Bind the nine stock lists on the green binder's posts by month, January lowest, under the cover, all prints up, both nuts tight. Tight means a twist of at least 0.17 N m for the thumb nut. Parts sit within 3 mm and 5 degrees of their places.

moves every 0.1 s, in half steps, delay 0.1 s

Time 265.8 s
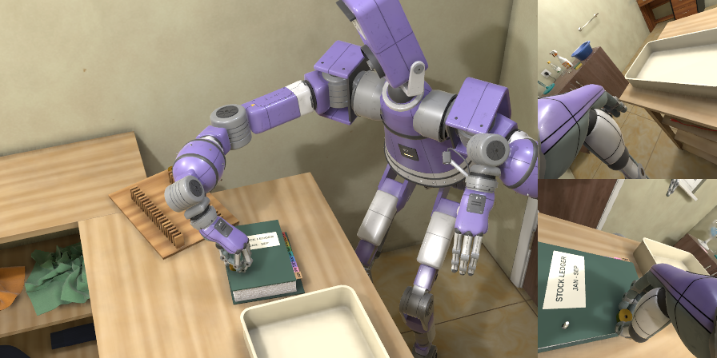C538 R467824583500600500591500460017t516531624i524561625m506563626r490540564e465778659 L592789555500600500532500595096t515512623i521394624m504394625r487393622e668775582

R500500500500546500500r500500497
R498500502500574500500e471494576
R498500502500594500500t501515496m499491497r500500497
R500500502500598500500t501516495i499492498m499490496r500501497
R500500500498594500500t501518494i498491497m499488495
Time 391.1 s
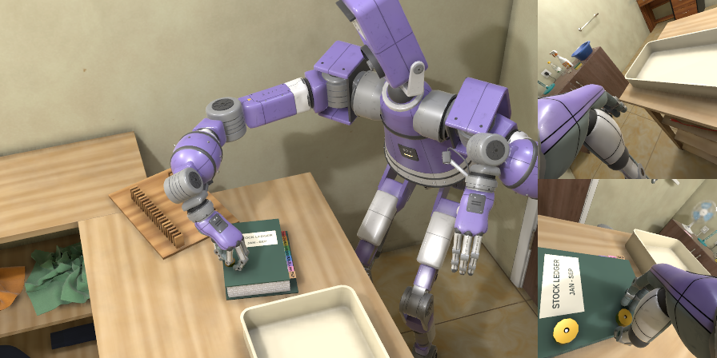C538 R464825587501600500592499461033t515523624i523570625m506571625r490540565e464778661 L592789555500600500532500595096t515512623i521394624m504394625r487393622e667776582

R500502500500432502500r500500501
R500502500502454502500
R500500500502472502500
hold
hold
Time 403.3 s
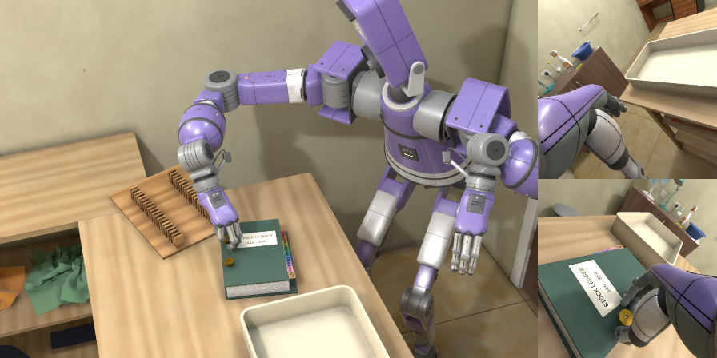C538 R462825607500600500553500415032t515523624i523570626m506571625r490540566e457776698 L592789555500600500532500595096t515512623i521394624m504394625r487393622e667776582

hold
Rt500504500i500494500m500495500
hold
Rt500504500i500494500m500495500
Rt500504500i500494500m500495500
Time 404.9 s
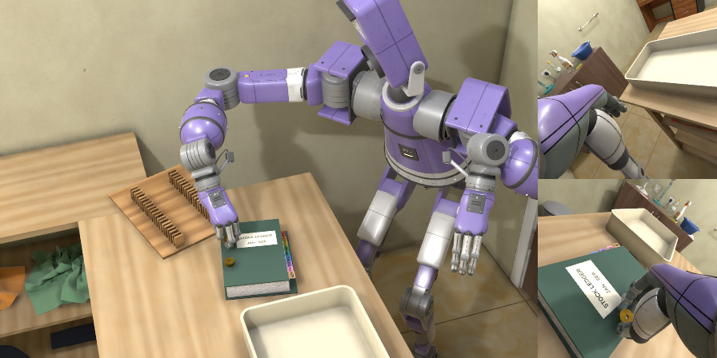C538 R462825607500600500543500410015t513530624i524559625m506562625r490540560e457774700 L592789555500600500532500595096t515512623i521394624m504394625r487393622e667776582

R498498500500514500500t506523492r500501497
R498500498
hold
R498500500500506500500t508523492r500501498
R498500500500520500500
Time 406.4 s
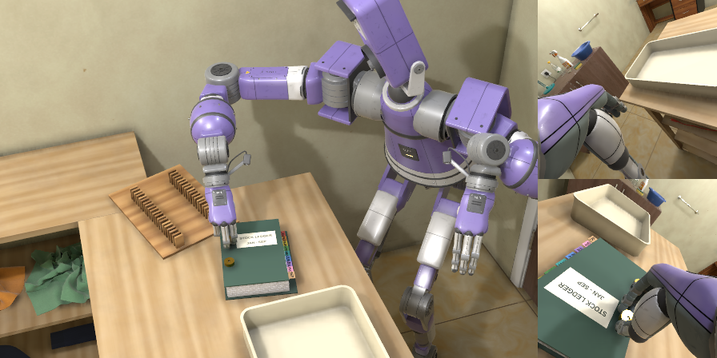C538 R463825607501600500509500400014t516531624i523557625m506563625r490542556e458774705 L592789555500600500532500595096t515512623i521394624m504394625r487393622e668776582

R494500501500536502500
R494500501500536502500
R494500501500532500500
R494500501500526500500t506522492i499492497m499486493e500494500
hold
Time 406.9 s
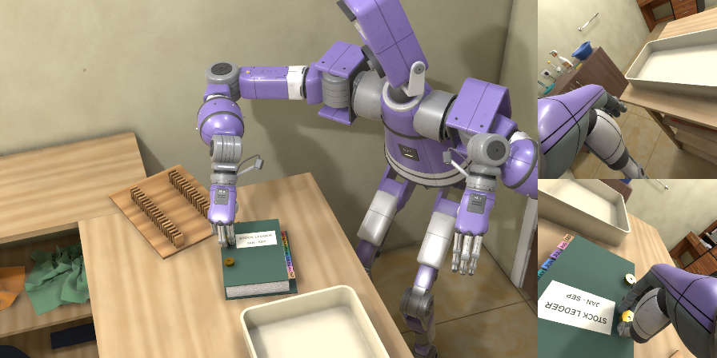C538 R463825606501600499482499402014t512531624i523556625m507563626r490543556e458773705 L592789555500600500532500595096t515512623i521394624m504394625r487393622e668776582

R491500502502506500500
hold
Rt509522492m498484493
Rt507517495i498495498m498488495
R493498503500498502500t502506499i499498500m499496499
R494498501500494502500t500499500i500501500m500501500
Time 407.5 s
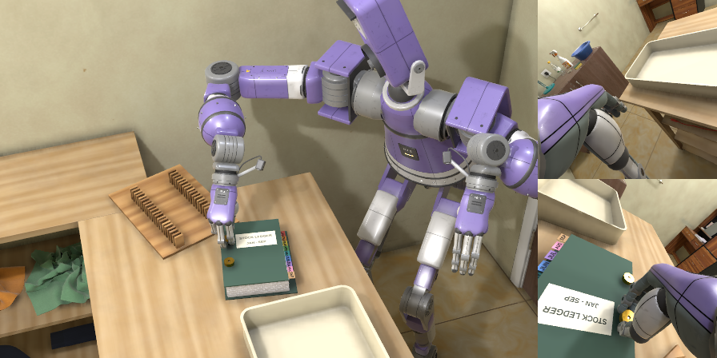C538 R463825606501600499481500402015t512531624i524556625m507564626r490543556e458773705 L592789555500600500532500595096t515512623i521394624m504394625r487393622e668775582

R494498501500492500500t500499500i500501500
R494498501502490500500t500498499i500501499m500502499
R496498501502484500500t500498500i500501500m500502500
R498498502500474500500t500495500i500506500m500505500r500499501
R498500502500452500500t501494500i500512499m499505500r500499505
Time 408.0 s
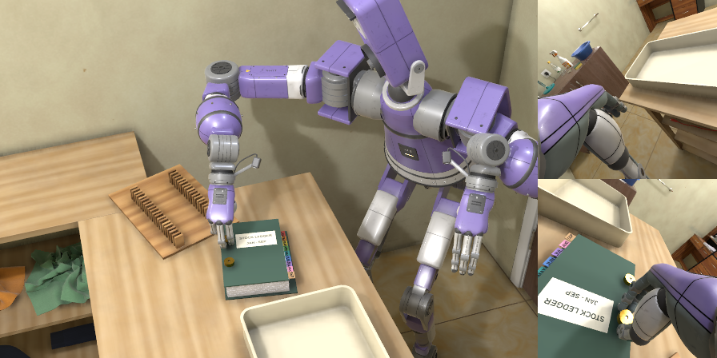C538 R462824607500600500495500400022t513527624i525561626m508568626r490543556e458773705 L592789555500600500532500595096t515512623i521394624m504394625r487393622e668775582

R498502502500436500500t502496500i500513499m499503500r500497507
R500502498500438500500i499507500r500498507
R500502498500446500500i499501501r500499505
R500502500500460500500
R500500500500472500500r500500502e497500481
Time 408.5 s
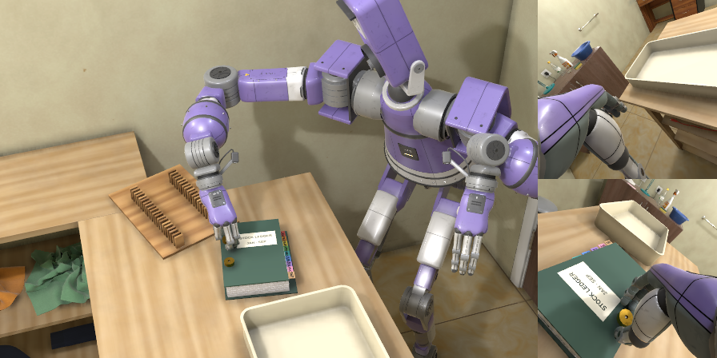C538 R462825607501600500543500410033t514523624i524571626m507571626r490540565e457775700 L592789555500600500532500595096t515512623i521394624m504394625r487393622e668775582

R500500500500484502500
hold
R500500500500500500500
Rt501502501i500496500m499496500
Rt501504501i500494500m499494500
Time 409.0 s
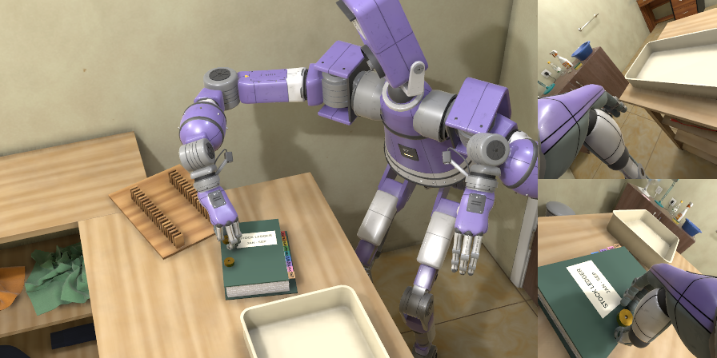C538 R462825607500600500549500413032t514523624i524570626m507570626r490540566e457774699 L592789555500600500532500595096t515512623i521394624m504394625r487393622e667776582

Rt501505500i500494500m500494500
Rt500506500i500494500m500494500
Rt500506500i500494500m500494500
Rt500500499i500494500m500494500
Rt500502499i500498499m500498499
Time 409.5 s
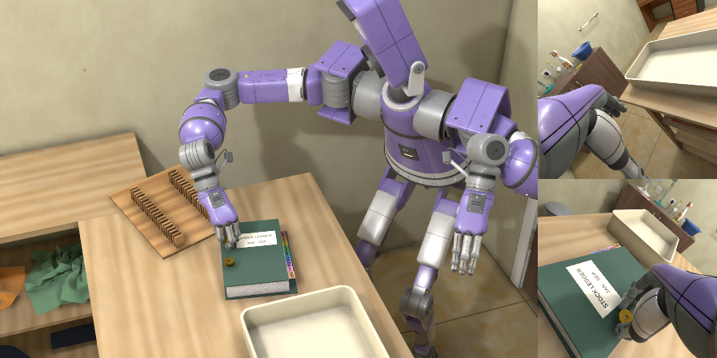C538 R462825606500600500549500413019t515527625i524561626m506562627r490540566e457774699 L592789555500600500532500595096t515512623i521394624m504394625r487393622e668776582

Rt501511497i499495498m500495497r500500499
Rt502521494i499492497m500492496r500500497
Rt502526492i498489496m499489495
Rt502524492r500500497
R500500500500508500500m499488495r500500497
R500500500500516500500t503523492i498489496
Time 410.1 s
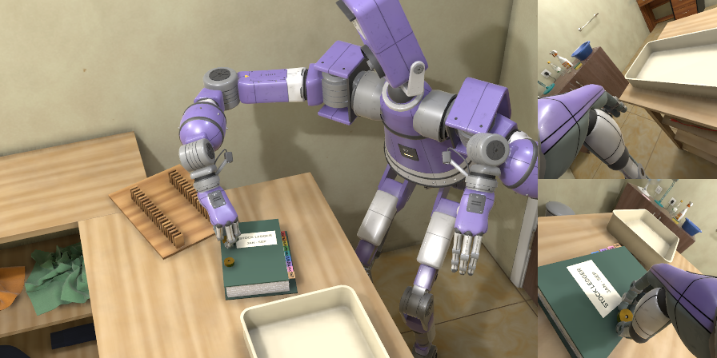C538 R462825607500600500547500412016t514530624i524560625m505562625r490540562e457774699 L592789555500600500532500595096t515512623i521394624m504394625r487393622e667776582

R500500500500524500500r500501497
R498500500500526500500
R498500500500518500500t506523492r500501497
hold
hold
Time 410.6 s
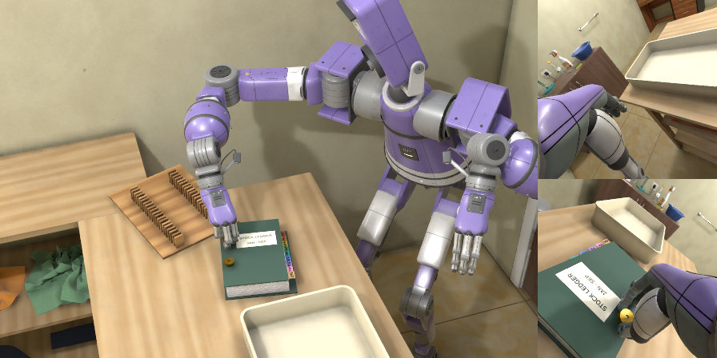C538 R462825607500600500532500405016t512530624i524560625m506562626r490541558e457774702 L592789555500600500532500595096t515512623i521394624m504394625r487393622e668776582

R498500500500504500500t508523492r500501498
R498500500500514500500
R498500500500524500500
R498500500500526500500
R498500500498522500500
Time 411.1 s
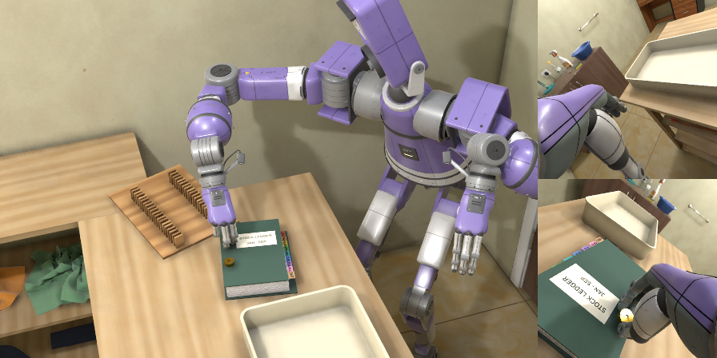C538 R462825607501600500520500402016t513530624i524560625m506562626r490542556e457774704 L592789555500600500532500595096t515512623i521394624m504394625r487393622e668776582

hold
R498500500500506502500
hold
hold
R496500499500508500500
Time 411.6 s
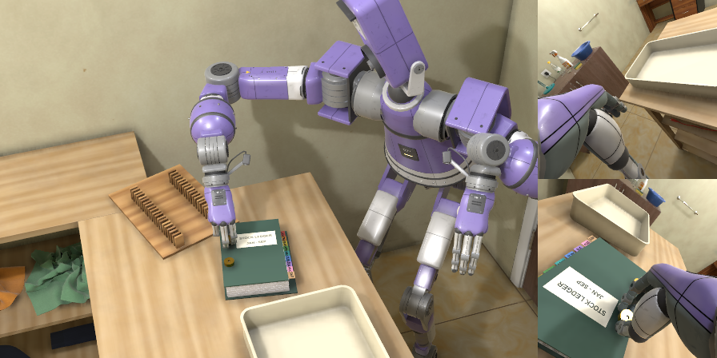C538 R462825607500600499514499401014t516531624i524558625m506562626r490542556e458773704 L592789555500600500532500595096t515512623i521394624m504394625r487393622e668776582

R496500499500516500500
R496500501500526500500
R496500501500530500500m500487494r500501500e501490506
R496500501500534500500
R494500501500534500500
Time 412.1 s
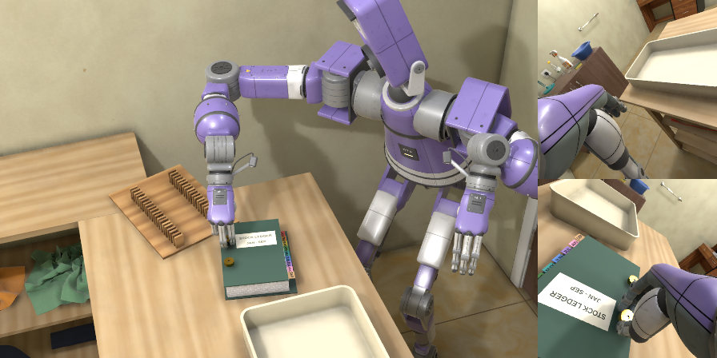C538 R462825607500600499493499400014t515531624i524557625m507563626r490543556e458772705 L592789555500600500532500595096t515512623i521394624m504394625r487393622e668775582

R496500501502530500500i498492497m499485493
R494500501502524500500
R494500501
hold
hold
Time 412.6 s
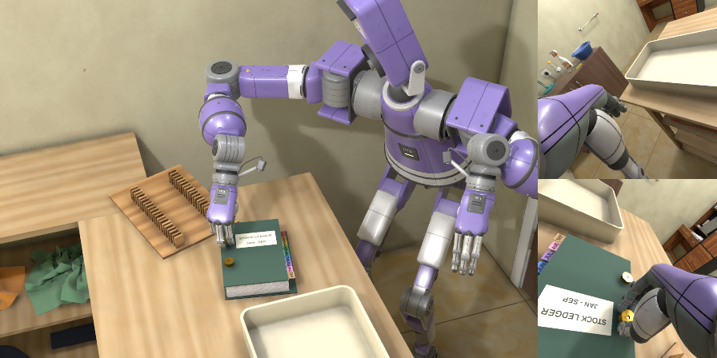C538 R462825606500600499477500403015t512531624i524557624m508564626r490543556e458772705 L592789555500600500532500595096t515512623i521394624m504394625r487393622e668775582

Rt505511497i499497499m498491497
Rt501500500i500499500m500499500
Rt500499500i500501500m500501500
Rt500499500i500502500m500502500
Rt500499500i500502500m500502500
Rt500498500i500502500m500503500
Rt501492500i500510500m500508499r500498504
Rt502494500i500512500m499506499r500497506
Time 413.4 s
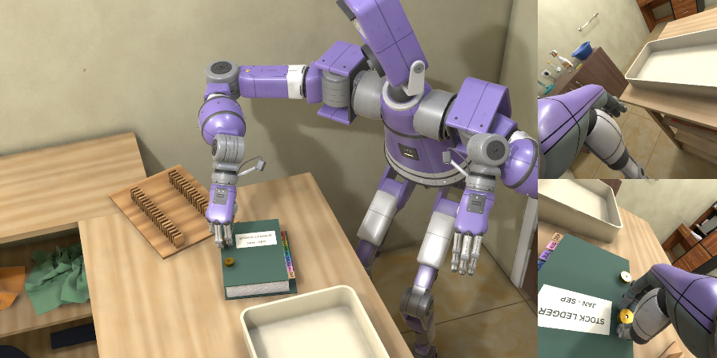C538 R462825607500600500476500403022t512528624i525561625m508568626r490543556e458772705 L592789555500600500532500595096t515512623i521394624m504394625r487393622e668775582

Ri499513499m499503499r500497507
Ri499504500m499499500r500499505
Rt501500500r500500504
Ri500497501
R502498500
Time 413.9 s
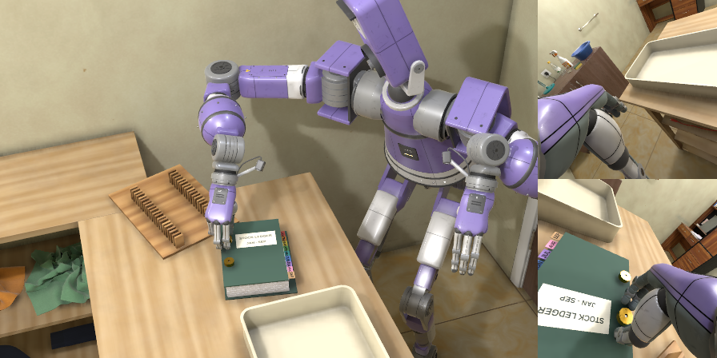C538 R462825607500600500476500403035t515522624i524573625m507572625r490540565e458772705 L592789555500600500532500595096t515512623i521394624m504394625r487393622e668775582

R500496500
R500486500
R500476500
R500472502500502500500t500495500i500505500m500505500
R499478504502506502500
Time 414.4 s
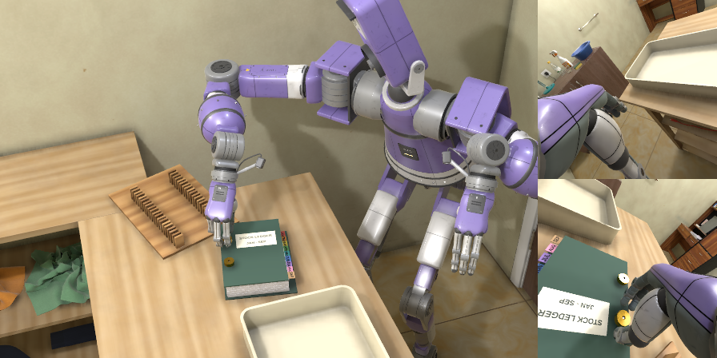C538 R462821607500600500476500403034t515522624i524571626m507571625r490540565e458771705 L592789555500600500532500595096t515512623i521394624m504394625r487393622e668775582

R495490513505514507500
R490504529508524510500
R482510550512534514500
R475510568517542519500
R468506583521548520500
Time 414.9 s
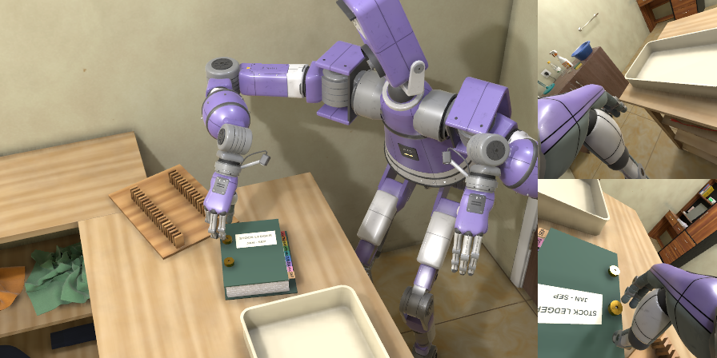C538 R458820615492599507456503410044t515518624i524576626m507576625r490540565e458771708 L592789555500600500532500595096t515512623i521394624m504394625r487393622e668775582

R467500587523550519500
R466496583525548517500
R470494572526544515500
R478498553522536510500
R486504532517526507500e495496485
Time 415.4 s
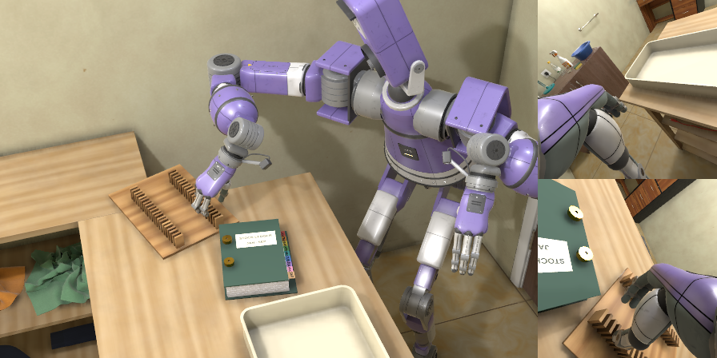C538 R450820637485594532423509437044t515518624i524576626m507576625r490540565e459771710 L592789555500600500532500595096t515512623i521394624m504394625r487393622e668775582

R492508519511516504500e497496485
Re498496489
R500500502502502500500
hold
hold
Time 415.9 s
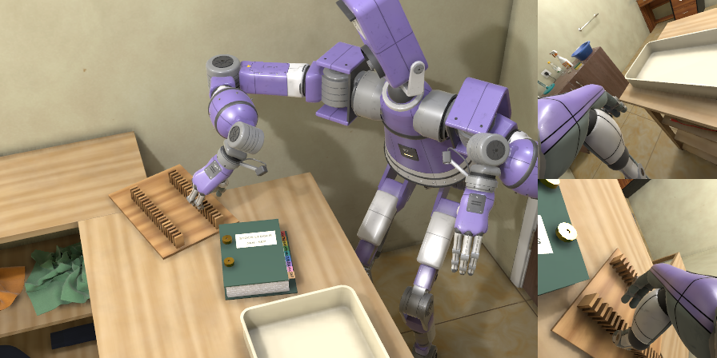C538 R448821640486591539416511446044t515518624i524576626m507576625r490540565e458770708 L592789555500600500532500595096t515512623i521394624m504394625r487393622e667776582

R500514498
R500530500
R500538500
R500538500
R500536500
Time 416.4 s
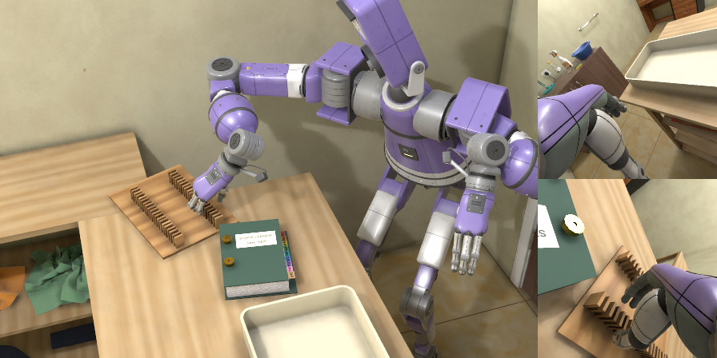C538 R449827640486591540416511446044t515518624i524576626m507576625r490540565e458772708 L592789555500600500532500595096t515512623i521394624m504394625r487393622e668776582

R500532500
R500518500
R500508500
hold
Rt500504500i500496500m500497500
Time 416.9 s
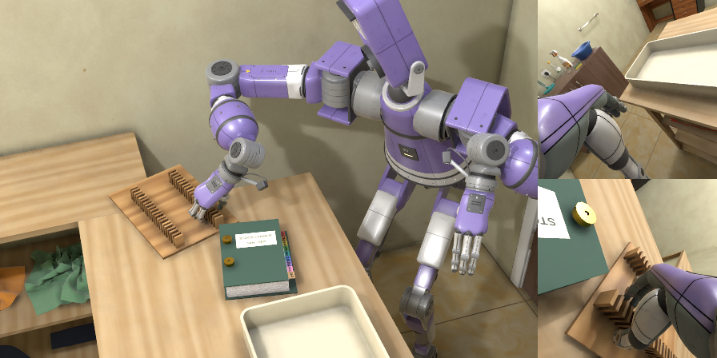C538 R448832640486591540417511446044t515518624i524576626m507576625r490540565e458773708 L592789555500600500532500595096t515512623i521394624m504394625r487393622e668776582

Rt500506500i500494500m500495500
Rm500495500
Rt500504500i500494500m500495500
Rt500504500i500494500m500494500
Ri500494500m500495500
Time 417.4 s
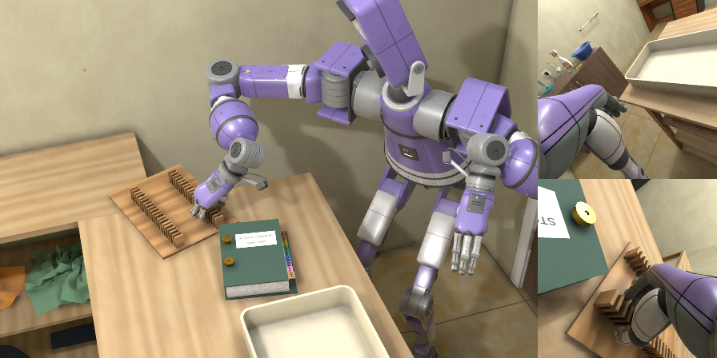C538 R449832640486591540417511446029t515524624i524568626m507569626r490540565e458773708 L592789555500600500532500595096t515512623i521394624m504394625r487393622e668776582

Rt500504500i500494500m500494500
Rt500504500i500499500m500494500
Rt500504500m500494499
Rt500501500i499497499m500499499
Rt501512497i499490498m499494497r500500499
Rt503525491i498485495m499488494r500500497
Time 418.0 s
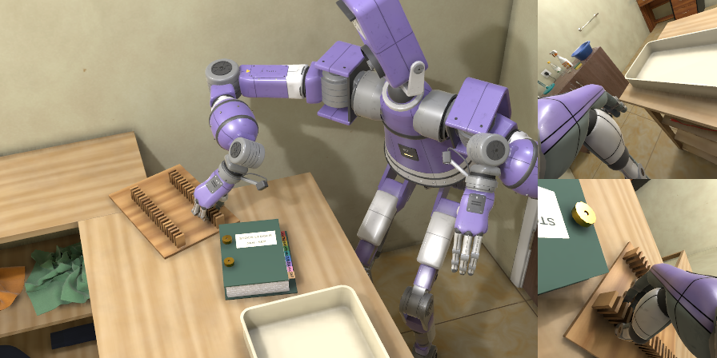C538 R448832640486591540417511446022t515527625i524564626m507564626r490540565e458773708 L592789555500600500532500595096t515512623i521394624m504394625r487393622e668776582

R498500502t504533486i497482494m499484493
R480498510500498500500r500500497
R461498521500496500500t505532487i497483494m499485494r500500497
R448498529500494500500
R443498534500490500500i497482493r500501497
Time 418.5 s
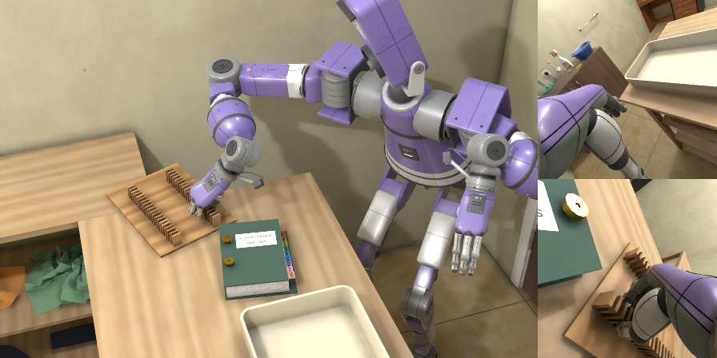C538 R443832643485591539418511444017t515530624i524562626m507562625r490540561e459773713 L592789555500600500532500595096t515512623i521394624m504394625r487393622e668776582

R444498538500488500500
R445498541500486500500r500501497
R447498543500482500500
R449498545500480500500
R450498548500478500500t502532486r500501499
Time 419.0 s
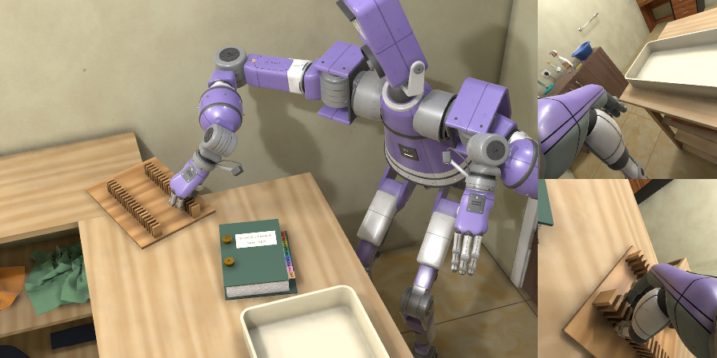C538 R428832653480591537426511434017t516530624i523562626m507561625r490542557e465771727 L592789555500600500532500595096t515512623i521394624m504394625r487393622e668776582

R450498548500476500500
R452498548500474500500
R452498548500474500500t500528489i499483494m499488495r500501499e525500541
R452498548500474502500t499522492i499486495m499491496e523502537
R452498548500472502500t499524491e521500530
